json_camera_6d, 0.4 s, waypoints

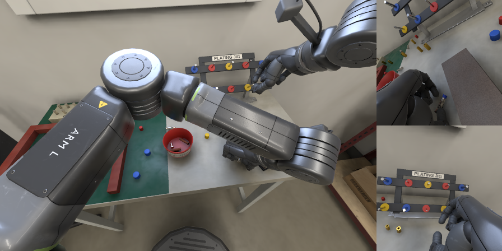R 181 -108 405, -37 52 77, 27 -74 62, 7, tips 18 31 107, 18 62 108, 6 43 74, -10 40 66, -22 39 60. L 153 100 444, 2 65 76, 51 65 -56, 13, tips 17 -27 106, 17 -67 108, 7 -44 74, -10 -40 66, -21 -39 60. Base. Camera 407, -2 -65 -76
{"right": {"position": [0.181, -0.108, 0.405], "rotation": [-0.890, -0.437, -0.131, 0.271, -0.737, 0.620], "gripper": 0.007, "thumb": [0.018, 0.031, 0.107], "index": [0.018, 0.062, 0.108], "middle": [0.006, 0.043, 0.074], "ring": [-0.010, 0.040, 0.066], "little": [-0.022, 0.039, 0.060]}, "left": {"position": [0.153, 0.100, 0.444], "rotation": [0.860, -0.399, 0.317, 0.509, 0.649, -0.565], "gripper": 0.013, "thumb": [0.017, -0.027, 0.106], "index": [0.017, -0.067, 0.108], "middle": [0.007, -0.044, 0.074], "ring": [-0.010, -0.040, 0.066], "little": [-0.021, -0.039, 0.060]}, "base": [0.000, 0.000, 0.000]}

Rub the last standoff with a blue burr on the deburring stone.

{"right": {"position": [0.181, -0.108, 0.404], "rotation": [-0.890, -0.437, -0.130, 0.271, -0.737, 0.619], "gripper": 0.007, "thumb": [0.018, 0.031, 0.107], "index": [0.018, 0.063, 0.108], "middle": [0.006, 0.044, 0.074], "ring": [-0.010, 0.040, 0.066], "little": [-0.021, 0.039, 0.060]}, "left": {"position": [0.153, 0.103, 0.448], "rotation": [0.857, -0.404, 0.320, 0.515, 0.647, -0.562], "gripper": 0.005, "thumb": [0.018, -0.031, 0.106], "index": [0.018, -0.060, 0.108], "middle": [0.007, -0.044, 0.075], "ring": [-0.010, -0.040, 0.066], "little": [-0.021, -0.039, 0.059]}, "base": [0.000, 0.000, 0.000]}
